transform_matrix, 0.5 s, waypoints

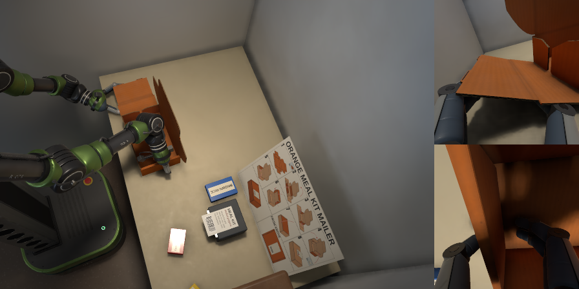R 507 -114 798, 7 0 -100, 1 100 0, 35, tips 0 -29 146, 12 23 143, -12 23 145. L 468 209 811, 98 -15 -12, -19 -93 -33, 52, tips 0 36 145, 12 -34 146, -12 -34 147. Base. Camera 385 -585 2106, 24 33 -91, 91 -41 10
right matrix: -0.997 0.006 0.071 0.507 0.006 1.000 0.001 -0.114 -0.071 0.002 -0.997 0.798; gripper: 0.035; thumb: 0.000 -0.029 0.146; index: 0.012 0.023 0.143; middle: -0.012 0.023 0.145
left matrix: 0.065 -0.185 0.981 0.468 -0.348 -0.925 -0.152 0.209 0.935 -0.331 -0.125 0.811; gripper: 0.052; thumb: 0.000 0.036 0.145; index: 0.012 -0.034 0.146; middle: -0.012 -0.034 0.147
base: 0.000 0.000 0.000

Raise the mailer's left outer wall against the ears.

right matrix: -0.997 0.009 0.071 0.506 0.009 1.000 -0.004 -0.114 -0.071 -0.003 -0.997 0.790; gripper: 0.051; thumb: 0.000 -0.030 0.146; index: 0.012 0.043 0.150; middle: -0.012 0.035 0.148
left matrix: 0.049 -0.165 0.985 0.472 -0.417 -0.899 -0.130 0.206 0.908 -0.404 -0.113 0.817; gripper: 0.056; thumb: 0.000 0.038 0.146; index: 0.012 -0.036 0.147; middle: -0.012 -0.036 0.147
